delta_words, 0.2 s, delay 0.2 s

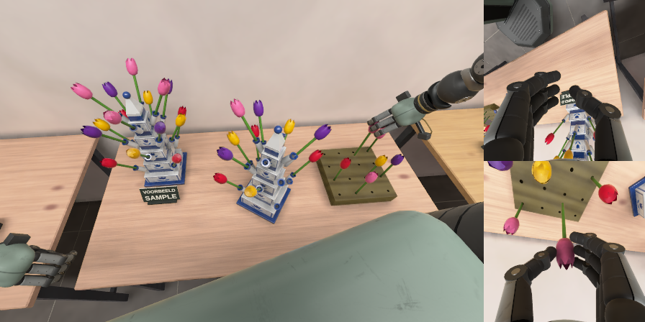R 478 539 516, -22 92 32, -90 -6 -44, 24, tips 0 -21 145, 23 17 146, 0 21 147, -23 17 146. L -441 557 91, 20 96 17, -89 10 45, 14, tips 0 16 145, 23 -15 146, 0 -15 147, -23 -15 147. Base. Head -19 55. Camera 832, 0 82 57, 100 0 0

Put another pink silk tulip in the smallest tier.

R left 76 up 63 away 3 tipnear 6 ccw 2 tipleft 4 close 15t500504498i500499500m500495499r500497499 L right 0 open 1t500500500i500500500m500499500r500500500 B500500500
